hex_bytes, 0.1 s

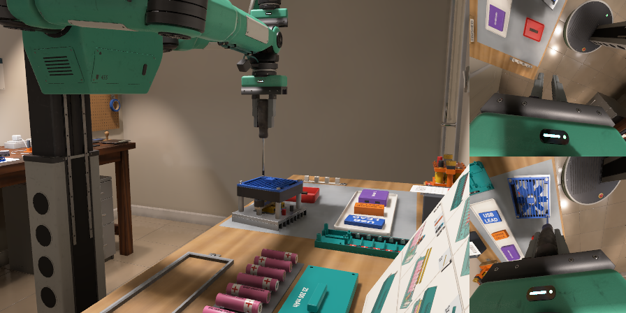R 76 73 1053, 0 100 0, -89 0 45, 29. L 107 -133 1275, -1 100 -1, -98 0 18, 18. Base. Camera 309, 0 15 99, 100 1 0

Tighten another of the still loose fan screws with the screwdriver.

8008008008087FF85BFFF800800800800800800D6B800800800
